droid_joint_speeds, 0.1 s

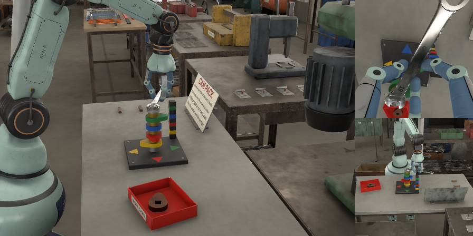R joints -22 6 102 -1 65 47, 376 162 178, -8 3 -100, 90 -42 -8, 26, tips 0 -19 150, 19 11 147, -18 13 147. Torso joints 162. Base. Camera 186 -1155 640, 17 91 -38, 98 -19 0

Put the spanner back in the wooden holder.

[0.00, 0.00, 0.00, 0.00, 0.00, 0.00, 0.93, 0.000, 0.000, 0.000, 0.000, 0.000, 0.000, 0.000, 0.013, 0.000, 0.000, 0.000, 0.000, 0.00]
